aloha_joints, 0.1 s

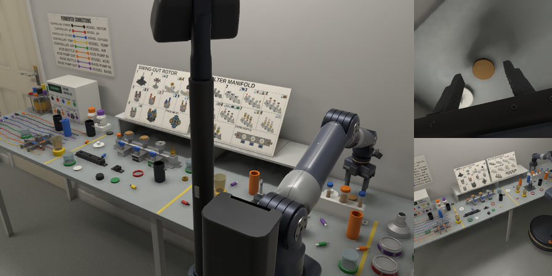R joints 7 72 39 0 69 13, 695 -81 49, 0 0 -100, -35 -94 0, 63. Torso joints 576. Base. Camera -642 -243 853, 75 50 -43, 54 -84 -1
[0.128, 1.254, 0.687, 0.001, 1.199, 0.225, 0.57, 0.576, 0.000, 0.000, 0.000]

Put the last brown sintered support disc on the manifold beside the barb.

[0.125, 1.253, 0.715, 0.001, 1.172, 0.227, 0.57, 0.576, 0.000, 0.000, 0.000]
